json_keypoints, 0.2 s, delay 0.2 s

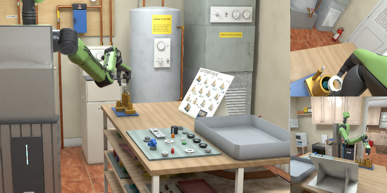R 619 -459 998, -1 -1 -100, 63 -78 1, 22, tips 15 21 124, 15 71 125, 7 44 66, -10 41 59. Base. Camera -1992 -331 1401, 98 -10 -18, -10 -100 0
{"arm": {"points": [620.0, -457.7, 1117.6, 605.9, -443.1, 997.5, 632.3, -475.7, 997.8], "thumb": [14.8, 20.6, 124.4], "index": [14.8, 70.8, 125.4], "middle": [6.7, 44.3, 66.4], "ring": [-10.0, 41.4, 59.4]}, "base": [0.0, 0.0, 0.000]}

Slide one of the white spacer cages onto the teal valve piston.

{"arm": {"points": [636.7, -475.5, 1103.5, 627.1, -464.6, 983.6, 643.9, -485.9, 983.4], "thumb": [15.0, 27.2, 123.4], "index": [15.0, 64.9, 124.2], "middle": [6.8, 44.3, 66.4], "ring": [-10.0, 41.5, 59.3]}}
